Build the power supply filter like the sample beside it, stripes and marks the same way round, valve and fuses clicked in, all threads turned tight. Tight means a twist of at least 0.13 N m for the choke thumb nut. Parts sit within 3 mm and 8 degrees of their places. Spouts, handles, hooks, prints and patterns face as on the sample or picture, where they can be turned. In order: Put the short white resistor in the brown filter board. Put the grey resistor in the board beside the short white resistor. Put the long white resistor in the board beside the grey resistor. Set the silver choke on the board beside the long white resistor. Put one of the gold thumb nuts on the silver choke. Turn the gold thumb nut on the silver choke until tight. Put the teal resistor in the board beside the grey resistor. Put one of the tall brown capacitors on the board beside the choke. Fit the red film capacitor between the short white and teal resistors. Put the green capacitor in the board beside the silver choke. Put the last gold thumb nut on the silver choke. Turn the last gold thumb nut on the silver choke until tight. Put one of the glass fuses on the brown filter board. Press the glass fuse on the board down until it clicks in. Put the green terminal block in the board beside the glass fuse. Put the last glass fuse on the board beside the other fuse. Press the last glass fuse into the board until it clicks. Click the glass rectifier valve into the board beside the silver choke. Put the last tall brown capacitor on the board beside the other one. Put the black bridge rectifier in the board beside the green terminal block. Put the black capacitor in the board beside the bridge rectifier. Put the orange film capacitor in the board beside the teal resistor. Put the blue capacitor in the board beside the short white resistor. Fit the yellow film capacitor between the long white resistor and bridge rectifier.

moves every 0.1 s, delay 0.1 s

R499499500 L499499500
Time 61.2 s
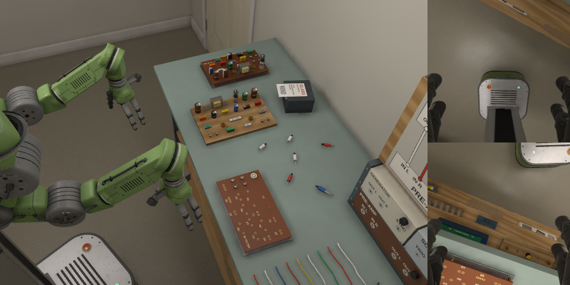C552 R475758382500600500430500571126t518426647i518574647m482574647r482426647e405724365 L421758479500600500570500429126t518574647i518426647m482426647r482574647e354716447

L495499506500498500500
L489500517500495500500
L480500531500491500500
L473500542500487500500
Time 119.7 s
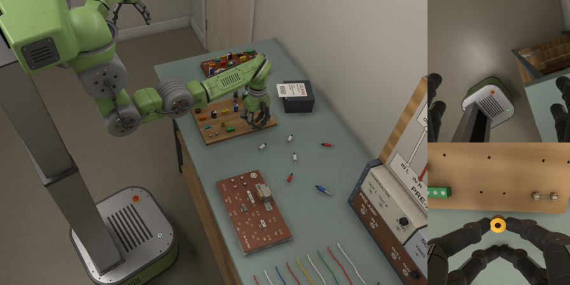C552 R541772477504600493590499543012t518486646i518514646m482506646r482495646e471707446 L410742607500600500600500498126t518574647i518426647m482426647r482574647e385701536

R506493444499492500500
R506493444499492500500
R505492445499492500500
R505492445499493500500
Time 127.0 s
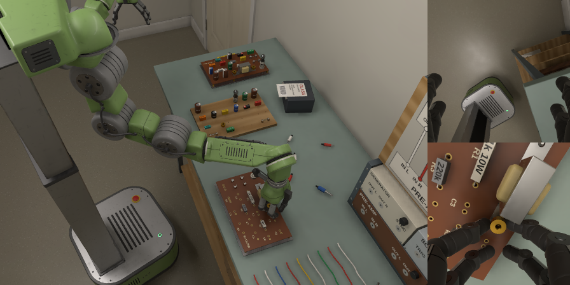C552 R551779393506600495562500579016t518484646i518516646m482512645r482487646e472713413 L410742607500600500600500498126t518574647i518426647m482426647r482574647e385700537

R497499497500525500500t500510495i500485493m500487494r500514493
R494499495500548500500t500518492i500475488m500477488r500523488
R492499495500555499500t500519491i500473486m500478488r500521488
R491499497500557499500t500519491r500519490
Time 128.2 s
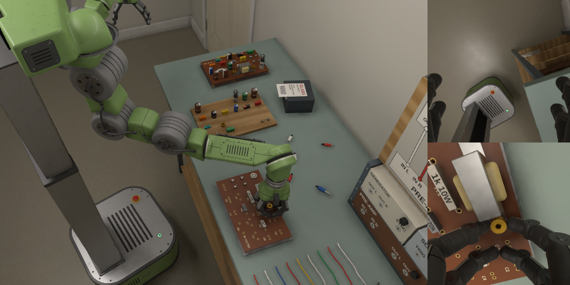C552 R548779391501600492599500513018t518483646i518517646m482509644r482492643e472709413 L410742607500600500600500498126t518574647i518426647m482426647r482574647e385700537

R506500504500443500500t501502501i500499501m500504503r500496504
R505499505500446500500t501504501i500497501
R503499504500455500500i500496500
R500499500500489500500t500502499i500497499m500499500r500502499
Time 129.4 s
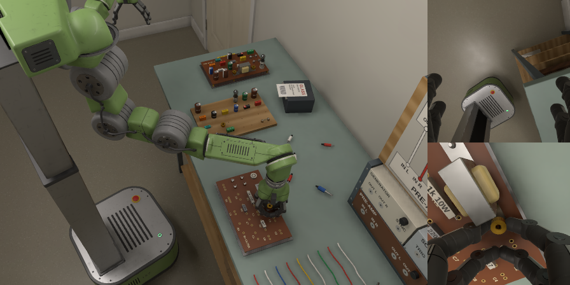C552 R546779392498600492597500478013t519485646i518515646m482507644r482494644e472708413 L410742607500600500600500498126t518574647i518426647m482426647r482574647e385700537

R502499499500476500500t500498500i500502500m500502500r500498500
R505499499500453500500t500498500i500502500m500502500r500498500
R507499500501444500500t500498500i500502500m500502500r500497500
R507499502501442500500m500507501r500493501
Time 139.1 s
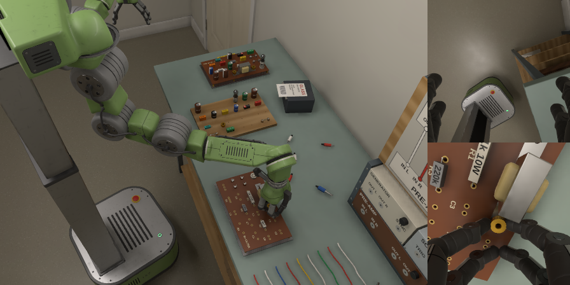C552 R550779392505600494579500562013t518486646i518514646m482506644r482494644e472711413 L410742607500600500600500498126t518574647i518426647m482426647r482574647e385700536

R491498498500557500500t500512495i500480491m500486493r500514493
R491498500500554500500t500504499i500493498m500495498r500505498
R493498501500544500500t500499500i500501500m500501500r500499500
R498499500500506500500t500499500i500501500m500501500r500499500
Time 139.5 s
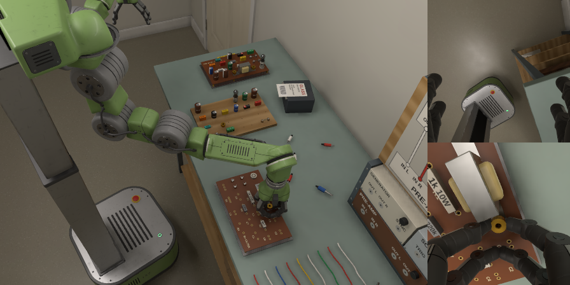C552 R547779391499600492599500487012t518486646i518514646m482506644r482494644e473707413 L410742607500600500600500498126t518574647i518426647m482426647r482574647e385700536

R504499499500466500500t500498500i500502500m500502500r500498500
R507499500500443500500t500498500i500502500m500502500r500498500
R508499501500438499500m500502500r500498500
R507500503500438499500m500506501r500494501
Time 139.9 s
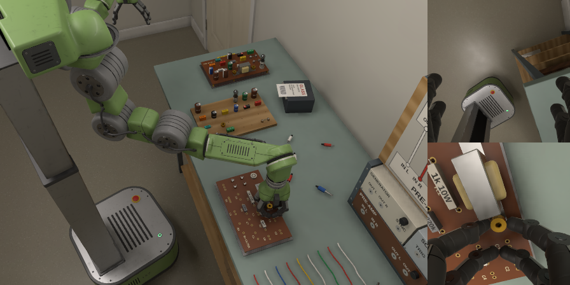C552 R548779391501600492599500513018t518483646i518517646m482508644r482492644e472708413 L410742607500600500600500498126t518574647i518426647m482426647r482574647e385700536

R506499504500442500500i500501500m500508502r500492502
R503500503500463500500t500499500m500507502r500492502
R501499501500485500500i500501500m500505501
R499500500500497500500m500503501r500497501
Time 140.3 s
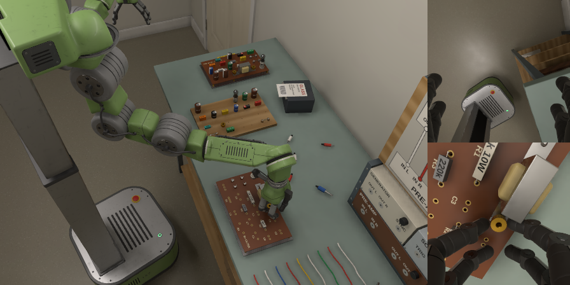C552 R551779393506600495564500577020t518482646i518518646m482515646r482485646e472711413 L410742607500600500600500498126t518574647i518426647m482426647r482574647e385700536

hold
hold
Rt500501500i500497500m500498500r500502500
R498500500500502500500t500504500i500495500m500495500r500505500
R498500499500508500500
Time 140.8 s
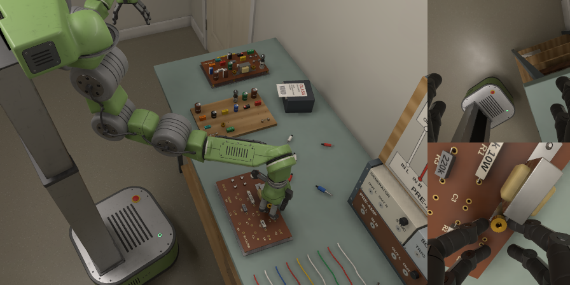C552 R551779393506600495562500579019t518482646i518517647m482517646r482483646e472711413 L410742607500600500600500498126t518574647i518426647m482426647r482574647e385700536

R497500498500518500500t500504501i500496500
R495499497500535500500t500502499i500494498m500495498r500505498
R492499496500549500500t500509496i500483493m500485494r500515494
R491499497500556500500t500516492i500474487m500477488r500523488
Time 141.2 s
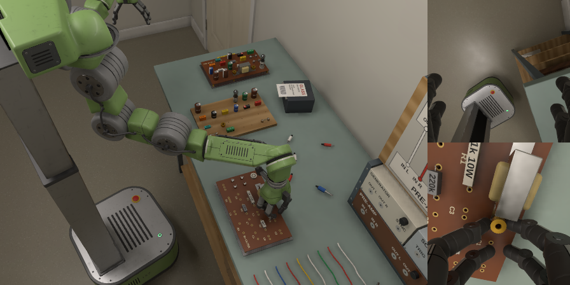C552 R550779392504600493585500553014t518485646i518515647m482511645r482489645e472710413 L410742607500600500600500498126t518574647i518426647m482426647r482574647e385700536

R491499498500558500500t500513494i500480490m500485492r500515492
R491499499500555500500t500503499i500494498m500499500r500501500
R492498500500544500500t500498501i500502501m500506502r500494502
R497499500500511500500t500497501i500502501m500506502r500494502
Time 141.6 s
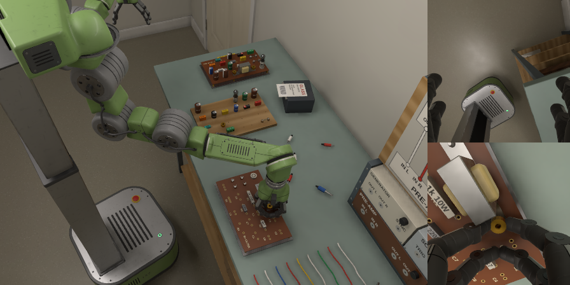C552 R546779391498600492598500478013t518486646i518514646m482507644r482494644e473707413 L410742607500600500600500498126t518574647i518426647m482426647r482574647e385700536

R502499499500475500500t500497500i500502500m500506501r500494501
R506500499500452500500t500497500i500502500m500505501r500495501
R507499500500444500500i500502499
R507499502500442500500
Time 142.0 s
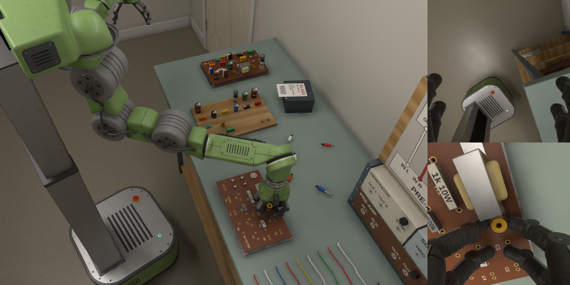C552 R548779391501600492599500513020t518482646i518518647m482513645r482487645e472707413 L410742607500600500600500498126t518574647i518426647m482426647r482574647e385700536

R507499504500442499500t500503500i500496500m500500501r500500501
R505500505500446500500t500505500m500499501r500501501
R503500504500456500500t500505500i500495500
R500499501500489500500t500504498i500494497m500495498r500505498
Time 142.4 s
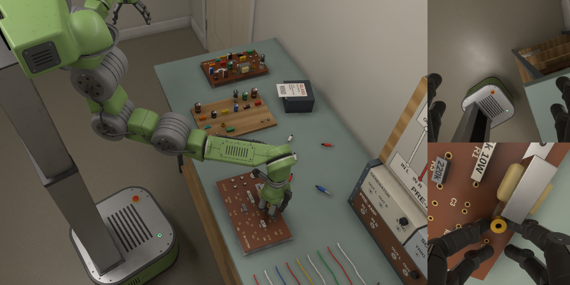C552 R551779393506600495561500579016t518485647i518516647m482514646r482486646e472711413 L410742607500600500600500498126t518574647i518426647m482426647r482574647e385700536

R496499497500524500500t500511495i500482492m500484493r500516493
R494499495500547500500t500517491i500473486m500476487r500524487
R492499495500556500500t500518492i500472486m500480489r500520489
R491498497500558500500t500519491i500472485m500480489r500520489
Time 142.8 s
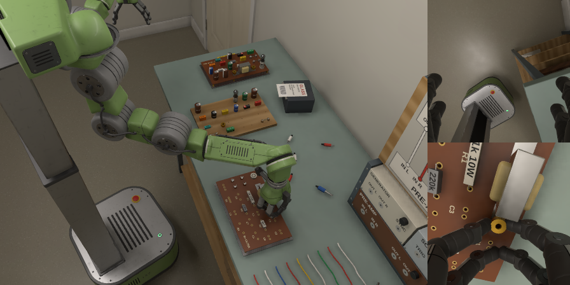C552 R550779392504600493585500553011t518487645i518514646m482505643r482495643e472710413 L410742607500600500600500498126t518574647i518426647m482426647r482574647e385700536

R491498498500558500500t500514494i500479490m500485493r500515493
R491498500500555499500t500505498i500492497m500495498r500505498
R493498501500544499500t500499500i500501500m500501500r500499500
R497499500500511500500t500499500i500501500m500501500r500499500
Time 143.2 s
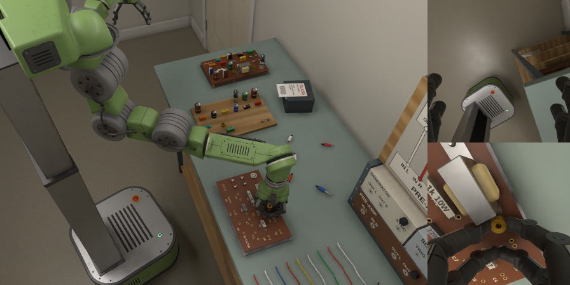C552 R546779391499600492598500478012t518486646i518515646m482506643r482494643e472706413 L410742606500600500600500498126t518574647i518426647m482426647r482574647e385700536

R502499499500475500500t500498500i500501500m500502500r500498500
R506499499500452500500t500498500i500502500
R507499500500444500500m500502499r500498499
R507499502500442500500i500501499
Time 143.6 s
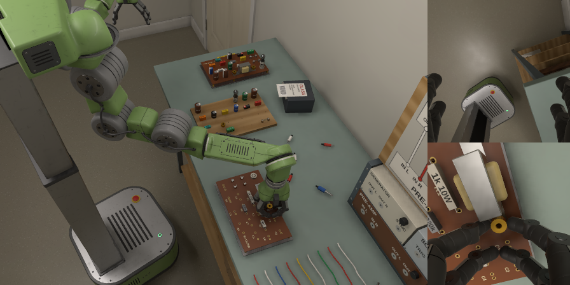C552 R548779391501600492599500513018t518483646i518517646m482508643r482492643e472707413 L410742607500600500600500498126t518574647i518426647m482426647r482574647e385700536

R506500504500443500500t500502500i500498500m500504503r500495503
R505500505500446500500t500504501i500496501m500504504r500496504
R503500504500456500500
R500499501500489500500t500502499i500496498m500498499r500502499
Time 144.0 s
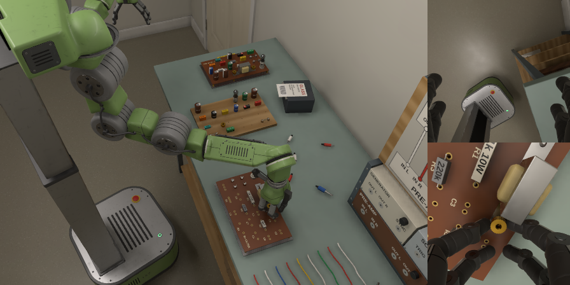C552 R551779393506600495561500579016t518485647i518516647m482513646r482487646e472710413 L410742607500600500600500498126t518574647i518426647m482426647r482574647e385700536

R497499497500524500500t500509495i500485493m500487494r500513494
R494499495500548500500t500515493i500478489m500480490r500520490
R493499495500556499500t501516492i500477488m500481490r500519490
R491498497500558499500t501517491i500475487m500482490r500518490
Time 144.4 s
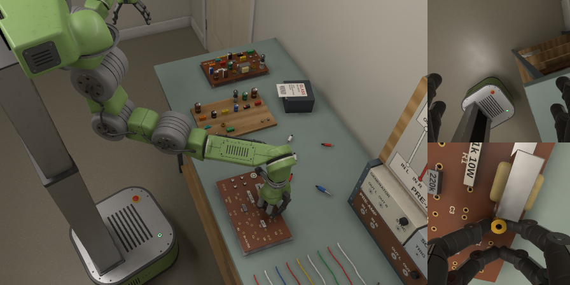C552 R549779392504600493585500553012t518487646i518514646m482506643r482494643e472709413 L410742607500600500600500498126t518574647i518426647m482426647r482574647e385700536

R491498498500557500500t500513494i500481491m500486493r500513493
R491498500500554500500t499504499i500493498m500495498r500505498
R493498501500544500500t499499500i500501500m500501500r500499500
R497498500500511500500t500499500i500501500m500501500r500499500
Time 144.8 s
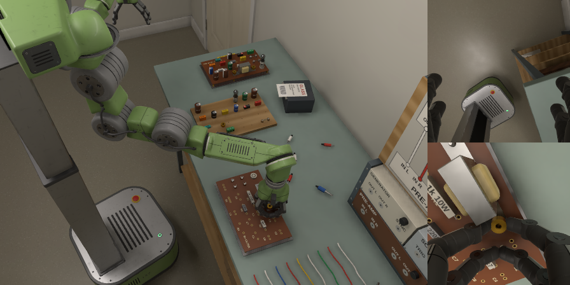C552 R546779391499600492598500478013t518486646i518515646m482506643r482494643e472705413 L410742607500600500600500498126t518574647i518426647m482426647r482574647e385700536

R502499499500476500500t500498500i500502500m500502500r500498500
R506499499500453500500t500498500i500502500m500502500r500498500
R507500500500444500500t500498500m500502500r500498500
R507500502500442500500m500505501r500495501
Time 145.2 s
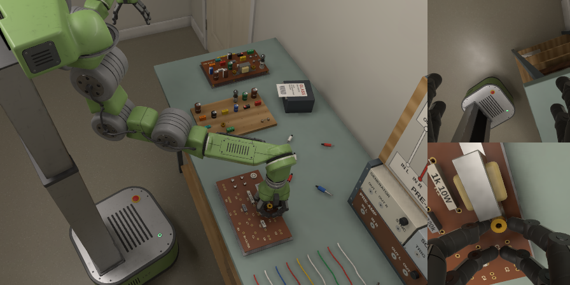C552 R548779391501600492599500513018t518483646i518517646m482508643r482491643e472706413 L410742607500600500600500498126t518574647i518426647m482426647r482574647e385700536

R506500503500442500500t501502500i500498500m500504503r500496503
R505499505500446500500t501504500i500496500
R503499504500456500500
R500499501500489500500t500501500i500498500m500499500r500501500
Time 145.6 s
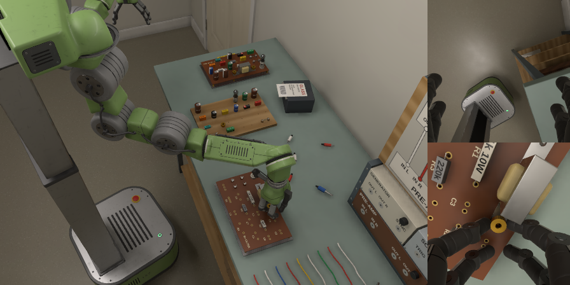C552 R551779393506600495561500579015t519485646i518516646m482513646r482487646e472709413 L410742607500600500600500498126t518574647i518426647m482426647r482574647e385700536

R497499497500524500500t500508497i500488495m500488495r500512495
R494500495500548500500t499515493i500477489m500478489r500522489
R492499495500556500500t500518491i500473486m500476487r500524487
R491499497500558500500t500516492i500476488m500482490r500518490
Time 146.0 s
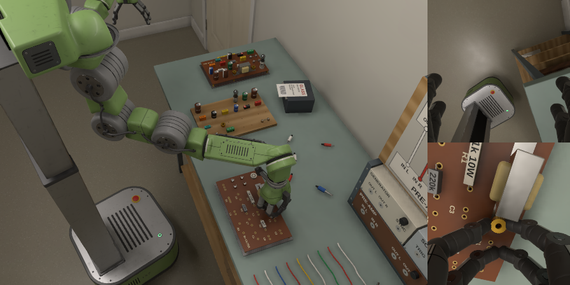C552 R550779392504600493585500553011t518487646i518514646m482505643r482494643e472708413 L410742607500600500600500498126t518574647i518426647m482426647r482574647e385700536

R491499498500557500500t500513495i500481492m500486493r500514493
R491499500500554500500t500504499i500493498m500495498r500505498
R493499500500545500500t500499500i500501500m500501500r500499500
R497499500500511500500t500499500i500501500m500501500r500499500
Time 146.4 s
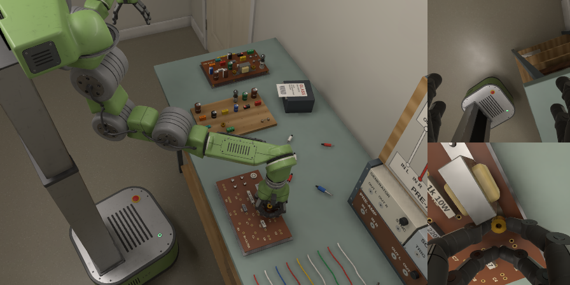C552 R546779391498600492598500478012t518486646i518515646m482506644r482494644e473705413 L410742607500600500600500498126t518574647i518426647m482426647r482574647e385700536

R502499499500475500500t500498500i500502500m500502500r500498500
R506499499500452500500t500498500i500502500m500502500r500498500
R507499500500445499500t500498500m500502500r500498500
R507500502500442499500
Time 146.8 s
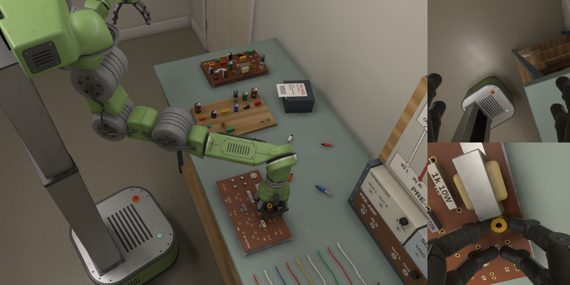C552 R548779391501600492599500513018t518483646i518517646m482508644r482491644e473705413 L410742607500600500600500498126t518574647i518426647m482426647r482574647e385700536

R506500504500442500500t500502501i500498501m500504503r500496503
R505499505500445500500t500504501i500496501
R504499504500456500500t500504500i500495500
R500500501500489500500t500505498i500493497m500494498r500506498
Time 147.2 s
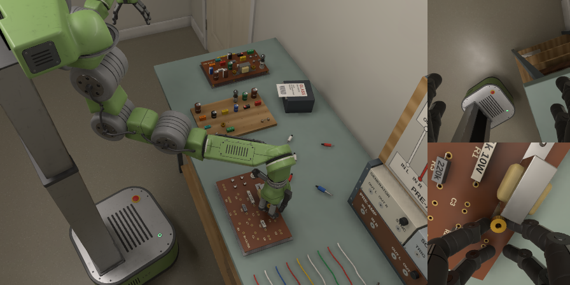C552 R551779393507600495561500579016t518485647i518516647m482512646r482487646e472709413 L410742607500600500600500498126t518574647i518426647m482426647r482574647e385700536

R497499497500525500500t500511495i500484493m500484493r500515493
R494499495500548500500t500512494i500483492m500484492r500516492
R492499495500555500500t500510495i500486494m500491496r500509496
R491498497500558500500t500510496r500508497
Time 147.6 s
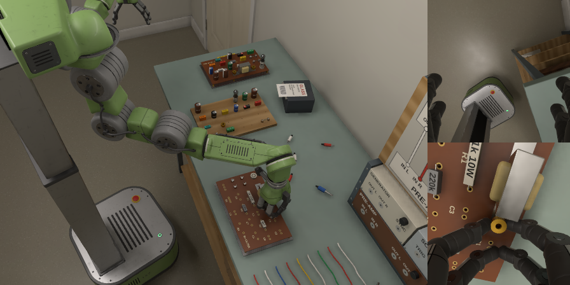C552 R550779392504600493585500553012t518486646i518514646m482505644r482494644e472708413 L410742607500600500600500498126t518574647i518426647m482426647r482574647e385700536

R491498498500558500500t500508497i500489496m500494498r500507498
R491498500500555500500t500502499i500496499m500498499r500502499
R493499500500544500500t500499500i500501500m500500499r500500499
R498499500500505500500t500499500i500501500m500501500r500499500
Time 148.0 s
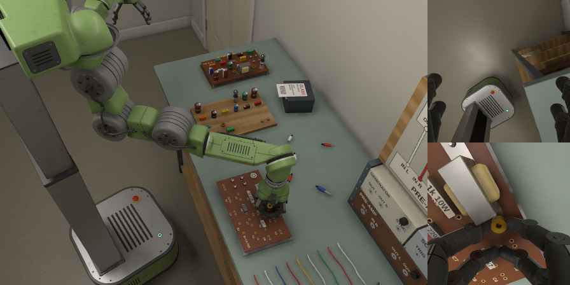C552 R546779391498600492598500478014t518486646i518515647m482506644r482493644e473704413 L410742607500600500600500498126t518574647i518426647m482426647r482574647e385700536

R504499499500465500500t500498500i500502500m500502500r500498500
R507499500500443500500t500498500i500502500m500502500r500497500
R508499501500439500500t500497500i500503500m500503500r500497500
R507500503500439500500m500504500r500496500
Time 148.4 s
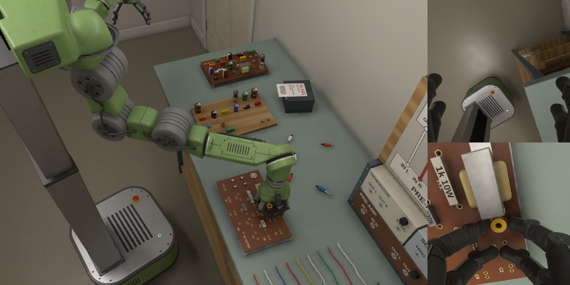C552 R548779391502600492597500524019t518483646i518517647m482508644r482491644e473705413 L410742607500600500600500498126t518574647i518426647m482426647r482574647e385700536

R506500504500442500500i500501500m500507501r500494501
R503499503500462500500m500507502r500493502
Rm500506502r500494502
R499500500500497500500
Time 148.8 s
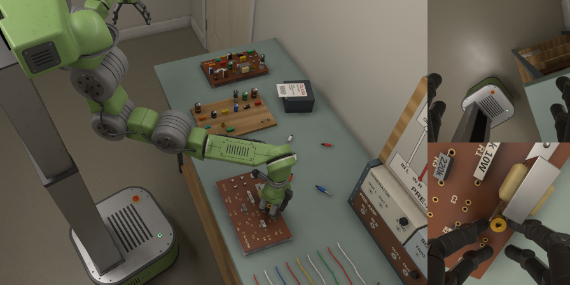C552 R551779393506600495563500578022t518481646i518519647m482516645r482484645e472708413 L410742607500600500600500498126t518574647i518426647m482426647r482574647e385700536

Rm500502501r500498501
Rm500502500
R499499500t501502500i500497500m500498500r500502500
Rt501505500i500495500m500495500r500505500
R498500500500501499500i500495500
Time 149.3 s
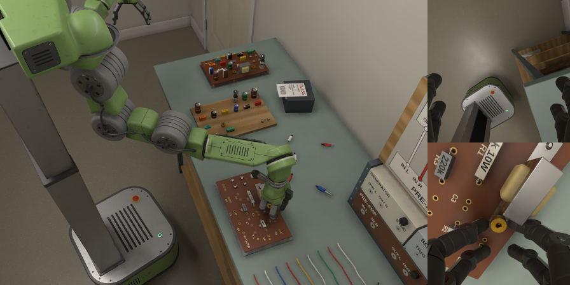C552 R551779393506600495562500579019t518483646i518518647m482517646r482483647e472708413 L410742607500600500600500498126t518574647i518426647m482426647r482574647e385700536

R498500499500508499500t500501500i500498500m500499500r500501500
R497500498501518500500t500507497i500488495m500490496r500510496
R495500497501535500500t500515493i500477489m500480490r500520490
R493500496500549500500t500519490i500471485m500475486r500525486e501497500
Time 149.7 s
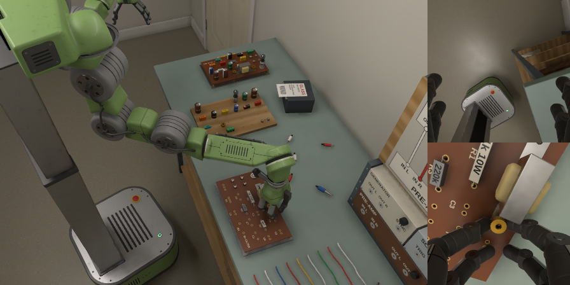C552 R550779392505600495574500567013t519486646i518515646m482509644r482491644e472708413 L410742607500600500600500498126t518574647i518426647m482426647r482574647e385700536

R491499497500556500500t500518491i500473486m500482490r500518490e501499501
R491499498500558500500t500514494i500478490m500486493r500514493e502500500
R491499499500555500500t500505498i500492497m500495498r500505498e502498500
R492499500500545500500t500499500i500501500m500501500r500499500e502501500
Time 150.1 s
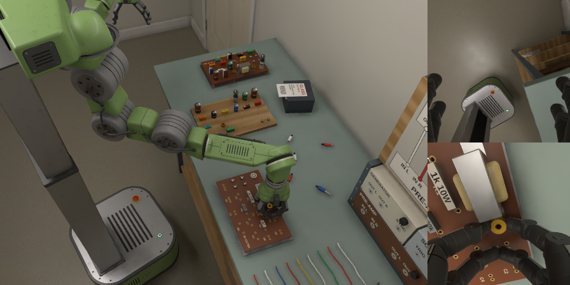C552 R547779391500600492600500495011t519487645i518514646m482505642r482494642e472707413 L410742607500600500600500498126t518574647i518426647m482426647r482574647e385700536

R497499500500511500500t500498500i500501500m500501500r500499500
R502499499500475500500t500498500i500501500m500502500r500498500
R506499499500452500500t500498500i500502500m500502500r500498500
R507499500500444500500
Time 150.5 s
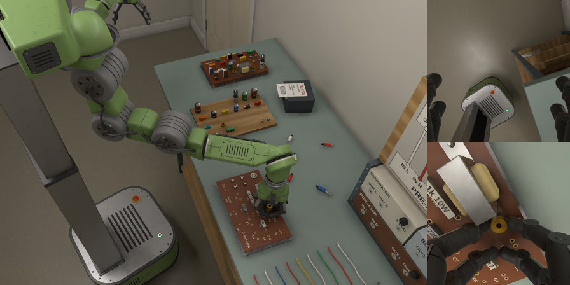C552 R547779391500600492600500493017t518484646i518517646m482508643r482492643e472708413 L410742607500600500600500498126t518574647i518426647m482426647r482574647e385700536

R507499502500442500500i500501499
R506499504500442500500t500501501i500498500m500505504r500496504
R505500505500446500500t500503501i500496501m500504504
R503500505500455500500t500504501
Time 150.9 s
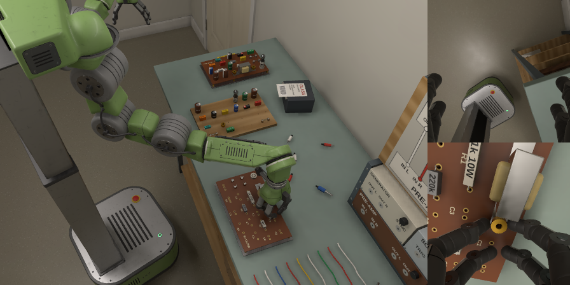C552 R550779392505600494574500568018t518484646i518517646m482511645r482489645e472712413 L410742607500600500600500498126t518574647i518426647m482426647r482574647e385700536

R500499501500489500500t500501500i500499500e500506500 Le500499501
R497500497500525500500t500507496i500489495m500489495r500511495
R494500495500548500500t500513494i500481491m500481491r500519491
R493499495500556499500i500482492m500484492
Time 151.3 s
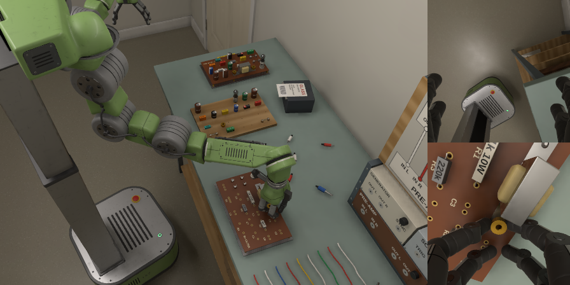C552 R550779393505600495573500569013t518486646i518515646m482507644r482493644e472714413 L410742607500600500600500498126t518574647i518426647m482426647r482574647e385700536

R492498496500558499500t500514493i500480490m500485492r500515492
R491498498500558500500t500511495i500484493m500489494r500511494
R491498499500554500500t500504498i500495498m500496498r500504498
R493498500500544500500t500499500i500501500m500501500r500499500
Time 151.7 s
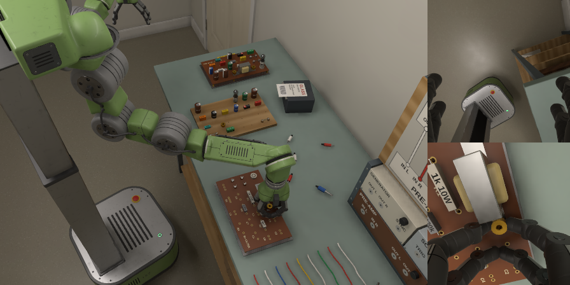C552 R547779392500600492600500495012t518487646i518515646m482506643r482495643e472710413 L410742607500600500600500498126t518574647i518426647m482426647r482574647e385700536

R497499499500511500500t500499500i500501500m500501500r500499500
R502499498500476500500t500498500i500501500m500502500r500498500
R506499499500452500500t500498500i500502500m500502500r500498500
R507499501500444500500i500503500m500503500r500497500
